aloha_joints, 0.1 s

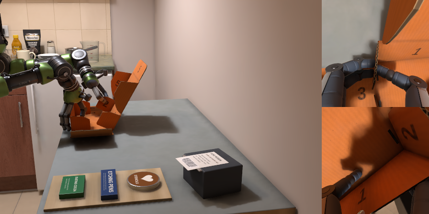R joints -28 -10 110 18 -67 150, 394 -26 19, -3 -4 -100, -56 -82 5, 65, tips 0 -36 143, 12 48 146, -12 45 147. L joints 4 -7 105 53 -80 66, 519 138 53, 52 -17 -84, -14 -98 11, 0, tips 0 7 128, 12 -7 129, -12 -8 131. Torso joints 658. Base. Camera 523 -1341 444, 15 95 -27, 99 -16 0
[0.073, -0.129, 1.835, 0.917, -1.397, 1.159, 0.00, 0.000, 0.007, 0.128, 0.012, -0.007, 0.129, -0.012, -0.008, 0.131, -0.481, -0.171, 1.914, 0.311, -1.174, 2.614, 0.52, 0.000, -0.036, 0.143, 0.012, 0.048, 0.146, -0.012, 0.045, 0.147, 0.658, 0.000, 0.000, 0.000]

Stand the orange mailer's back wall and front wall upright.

[0.114, -0.241, 1.837, 1.010, -1.324, 0.816, 0.00, 0.000, -0.007, 0.117, 0.012, 0.003, 0.123, -0.012, 0.005, 0.123, -0.487, -0.155, 1.884, 0.293, -1.188, 2.614, 0.50, 0.000, -0.036, 0.141, 0.012, 0.043, 0.147, -0.012, 0.042, 0.147, 0.657, 0.000, 0.000, 0.000]
